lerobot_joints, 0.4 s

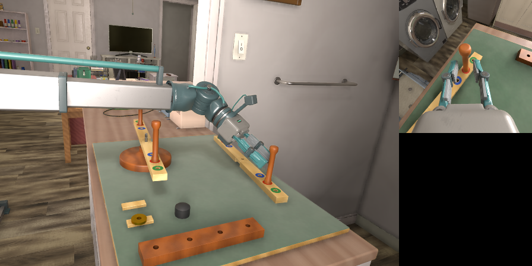R joints 0 87 217 220 -55 -62 -105, 1046 -167 89, 44 -73 -53, -85 -52 0, 33. Torso joints 616. Camera 623 -685 353, 40 86 -31, 91 -40 7
{"j1.pos": 0.1, "j2.pos": 87.0, "j3.pos": 216.5, "j4.pos": 220.1, "j5.pos": -55.2, "j6.pos": -61.9, "j7.pos": -105.3, "grip.pos": 35, "t1.pos": 616.0}

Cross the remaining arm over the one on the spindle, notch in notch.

{"j1.pos": -3.3, "j2.pos": 88.7, "j3.pos": 235.8, "j4.pos": 239.3, "j5.pos": -52.4, "j6.pos": -76.8, "j7.pos": -98.3, "grip.pos": 48, "t1.pos": 615.9}
